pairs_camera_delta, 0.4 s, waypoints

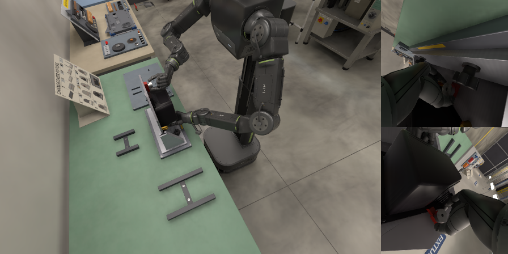R -172 -192 796, -92 37 -14, 39 88 -28, 21, tips 12 16 104, 13 62 105, 5 37 59, -8 33 52, -18 33 47. L -122 -17 934, -93 32 -19, 31 35 -89, 21, tips 13 -16 105, 13 -62 105, 5 -36 61, -8 -34 55, -18 -33 50. Base. Camera 1701, -11 -57 -82

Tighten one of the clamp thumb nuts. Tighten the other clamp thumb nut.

R: position x=-1 y=+0 z=+0 rotation rx=+0.0 ry=+0.3 rz=-0.2 grip=-8 thumb thumb_x=+0 thumb_y=+5 thumb_z=+0 index index_x=+0 index_y=-4 index_z=+0 middle middle_x=+0 middle_y=+0 middle_z=+3 ring ring_x=+0 ring_y=+0 ring_z=+3 little little_x=+0 little_y=-1 little_z=+3 | L: position x=+0 y=+0 z=+0 rotation rx=+0.0 ry=+0.0 rz=+0.1 grip=-9 thumb thumb_x=+0 thumb_y=-6 thumb_z=+0 index index_x=+0 index_y=+6 index_z=+0 middle middle_x=+0 middle_y=+0 middle_z=+1 ring ring_x=+0 ring_y=+0 ring_z=+0 little little_x=+0 little_y=+0 little_z=+1 | base forward=+0 left=+0 turn_left=+0.0
